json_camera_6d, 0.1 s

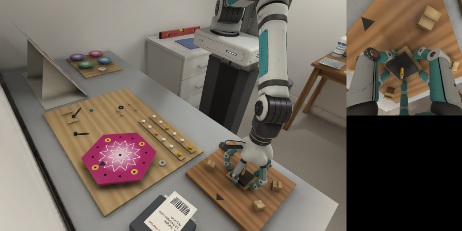R 228 186 677, -10 80 59, 75 -33 57, 76, tips 0 -46 146, 43 -14 146, 28 37 146, -28 37 147, -44 -14 147. Base. Camera 1378, 8 -79 -60
{"arm": {"position": [0.228, 0.186, 0.677], "rotation": [-0.652, -0.499, 0.572, 0.752, -0.329, 0.571], "gripper": 0.076, "thumb": [0.000, -0.046, 0.146], "index": [0.043, -0.014, 0.146], "middle": [0.028, 0.037, 0.146], "ring": [-0.028, 0.037, 0.147], "little": [-0.044, -0.014, 0.147]}, "base": [0.000, 0.000, 0.000]}

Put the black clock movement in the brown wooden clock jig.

{"arm": {"position": [0.229, 0.177, 0.670], "rotation": [-0.652, -0.498, 0.572, 0.752, -0.327, 0.572], "gripper": 0.076, "thumb": [0.000, -0.044, 0.146], "index": [0.042, -0.014, 0.146], "middle": [0.027, 0.037, 0.146], "ring": [-0.027, 0.037, 0.147], "little": [-0.042, -0.014, 0.147]}, "base": [0.000, 0.000, 0.000]}
